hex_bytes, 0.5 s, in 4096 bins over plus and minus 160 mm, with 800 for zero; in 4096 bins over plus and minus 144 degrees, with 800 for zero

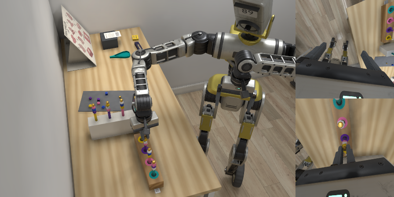R -32 958 761, 1 100 1, -94 1 -34, 12. L 317 773 764, 0 100 0, -96 0 28, 110. Base. Camera 1113, -1 69 72, 100 2 0

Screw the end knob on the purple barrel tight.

8008008007FF8007E6C1D800800800800800800000800800800
